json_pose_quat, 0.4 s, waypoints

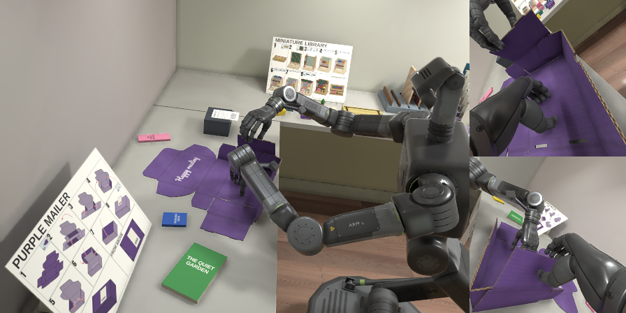R 608 -103 918, 20 46 -87, 34 80 50, 39, tips 18 22 124, 21 76 125, 4 76 125, -12 77 122, -28 79 109. L 595 32 797, 0 0 -100, -21 98 0, 43, tips 15 -18 124, 21 -77 125, 4 -75 125, -12 -77 122, -28 -78 110. Base. Camera 367 1104 1658, 20 -81 -56, -95 -30 9
{"right": {"position": [0.608, -0.103, 0.918], "rotation": [0.052, 0.195, 0.947, 0.251], "gripper": 0.039, "thumb": [0.018, 0.022, 0.124], "index": [0.021, 0.076, 0.125], "middle": [0.004, 0.076, 0.125], "ring": [-0.012, 0.077, 0.122], "little": [-0.028, 0.079, 0.109]}, "left": {"position": [0.595, 0.032, 0.797], "rotation": [0.002, -0.107, 0.994, -0.001], "gripper": 0.043, "thumb": [0.015, -0.018, 0.124], "index": [0.021, -0.077, 0.125], "middle": [0.004, -0.075, 0.125], "ring": [-0.012, -0.077, 0.122], "little": [-0.028, -0.078, 0.110]}, "base": [0.000, 0.000, 0.000]}

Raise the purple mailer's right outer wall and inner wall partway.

{"right": {"position": [0.607, -0.134, 0.928], "rotation": [0.052, 0.197, 0.946, 0.253], "gripper": 0.043, "thumb": [0.016, 0.019, 0.125], "index": [0.021, 0.075, 0.125], "ring": [-0.012, 0.076, 0.122]}, "left": {"position": [0.595, 0.033, 0.787], "rotation": [0.000, -0.113, 0.994, 0.000], "gripper": 0.044, "thumb": [0.015, -0.017, 0.124], "index": [0.021, -0.078, 0.126], "little": [-0.028, -0.079, 0.110]}}
